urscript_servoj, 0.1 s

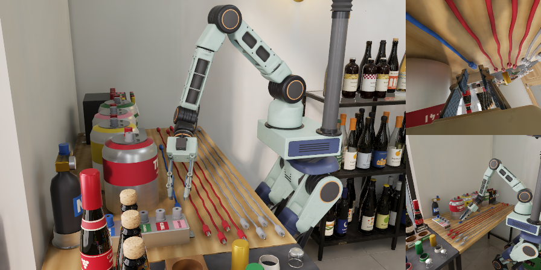R joints -9 42 0 120 100 44 24, 494 272 44, 22 73 -64, -96 28 0, 33. Torso joints 324. Base. Camera 671 1325 551, -22 -93 -29, -97 23 0
servoj([-0.1636, 0.7275, 0.0001, 2.0935, 1.7378, 0.7729, 0.4142])
rq_move(194)
set_torso([0.324])
set_base([0.000, 0.000, 0.0000])

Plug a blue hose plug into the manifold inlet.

servoj([-0.1807, 0.7661, 0.0156, 2.0756, 1.7962, 0.7571, 0.3761])
